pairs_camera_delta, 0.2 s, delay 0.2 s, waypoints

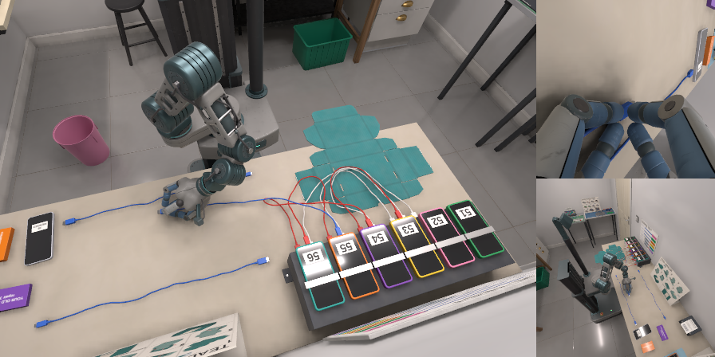R -308 91 892, -77 41 48, -54 -83 -16, 13, tips 0 -16 157, 16 0 157, 0 16 157, -16 0 157. Base. Camera 1668, 2 -50 -86

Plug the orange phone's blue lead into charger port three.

position x=+0 y=+0 z=+0 rotation rx=+0.3 ry=-0.3 rz=-0.4 grip=-11 thumb thumb_x=+0 thumb_y=+6 thumb_z=+0 index index_x=-7 index_y=+0 index_z=+0 middle middle_x=+0 middle_y=-7 middle_z=+0 ring ring_x=+7 ring_y=+0 ring_z=+0 | base forward=+0 left=+0 turn_left=+0.0
